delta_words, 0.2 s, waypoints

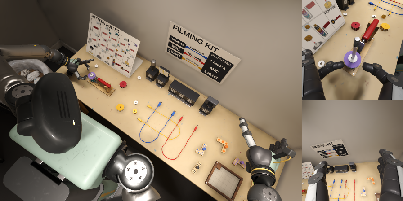R 405 617 147, 39 39 83, 85 20 -49, 126, tips 0 -75 145, 23 74 147, 0 74 147, -23 74 147. L -384 1118 677, 70 71 -8, -11 0 -99, 41, tips 0 32 129, 23 -98 134, 0 -27 131, -23 -98 133. Base. Camera 1217, 4 92 39, 100 -4 0

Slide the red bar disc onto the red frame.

R left 1 L left 1 up 29 near 1 tipaway 1 cw 10 tipleft 4 close 6t500496500i500495496m500501500r500496497 B500500500
